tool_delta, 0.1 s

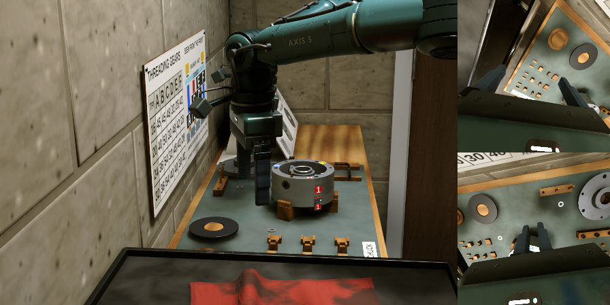R 31 370 1236, -17 98 1, 6 0 100, 17. L 29 338 923, 0 100 0, -20 0 98, 108. Base. Camera 505, -1 30 96, 100 3 0

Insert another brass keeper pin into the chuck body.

R537542510500500500500 L500500500 B500500500
